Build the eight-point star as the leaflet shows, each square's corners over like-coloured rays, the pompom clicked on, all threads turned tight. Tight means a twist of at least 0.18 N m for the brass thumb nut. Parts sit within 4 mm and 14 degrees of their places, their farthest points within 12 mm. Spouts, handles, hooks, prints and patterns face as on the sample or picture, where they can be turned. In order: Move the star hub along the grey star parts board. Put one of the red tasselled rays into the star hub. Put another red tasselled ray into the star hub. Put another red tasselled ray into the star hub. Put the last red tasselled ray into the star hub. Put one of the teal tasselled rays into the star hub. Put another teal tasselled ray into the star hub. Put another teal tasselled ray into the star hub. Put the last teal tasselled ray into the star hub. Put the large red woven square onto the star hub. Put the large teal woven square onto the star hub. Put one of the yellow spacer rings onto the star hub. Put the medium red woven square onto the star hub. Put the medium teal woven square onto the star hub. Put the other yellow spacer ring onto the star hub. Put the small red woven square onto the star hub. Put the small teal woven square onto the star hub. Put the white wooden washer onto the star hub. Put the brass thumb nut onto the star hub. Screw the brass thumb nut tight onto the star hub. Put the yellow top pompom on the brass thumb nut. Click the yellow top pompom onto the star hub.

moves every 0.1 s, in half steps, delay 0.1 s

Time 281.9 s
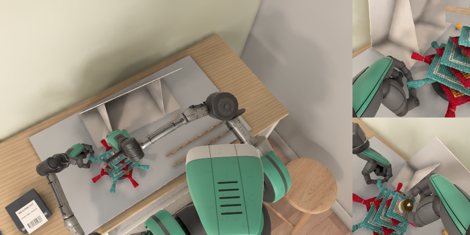C561 R470820385500600500443500582015t513524625i515564626m507545563r490543556l478542551e560760403 L443854390557582495491500400005t517469607i520442610m506455563r490458556l478458551e452834298

Rt502496499m500499505r500500504l501498503
Rt501498499m500500506r500499504l501497504
R501500498500490500500t501501500m500500506r500498506l501499505e503516516
R503500497499446497500t500502500m499500506e527538553
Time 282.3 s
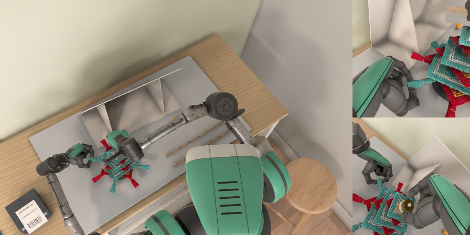C561 R470820384500600500443500582022t515520624i515571626m507544567r490542560l479540554e560760403 L443854390557582494490500400005t517469607i520442610m506455563r490457555l478458551e452834298

R506502495499404497500m499499505r500499505l500500503
R504500499498382499500m500500502r500500502
R502498501500380500500m500500502r500500502l500500502
R500498500500384500500m500500501
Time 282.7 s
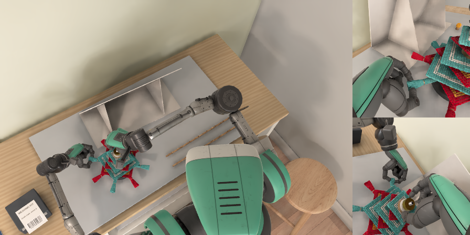C561 R471820383501600500414501550021t515522624i515572626m506543573r490540565l479539558e568769415 L443854390557582495490500400005t518469607i520442610m506455563r490457555l478458551e452834298

R501500498498388499500e512568529
R500502500498390499500
R500502500498390499500
R499500497498388499500t500505500i500494500
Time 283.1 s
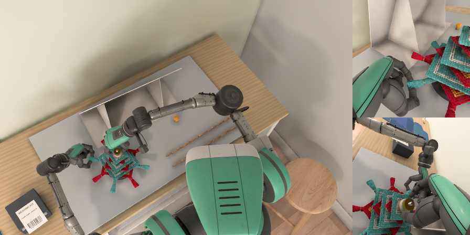C561 R471820384501600501407501464021t515522624i515572626m506543574r490540566l479539559e570783422 L443854390557582494490500400005t518469607i520442610m506455563r490457555l478458551e452834298

R501500496498382499500e427530452
R502500494497398501500i500494500e433498446
R501498496497442501500t500499500i500494500
Ri500494500
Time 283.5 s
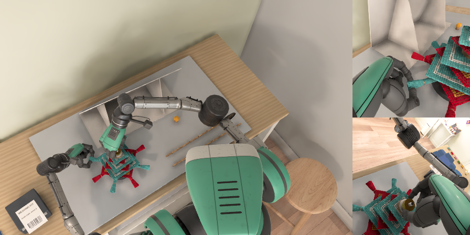C561 R471820383501600500458500409015t516525625i515566626m506543574r490540566l479539559e558790414 L443854390557582494490500400006t518469607i520442610m506455563r490457555l478458551e452834298

Ri500494500
R499500502502500501500t499504499i500496499
Rt500512497i501490496m500500498r500500498l500500499
Rt501520495i503483493m500500497r500500497l501500497
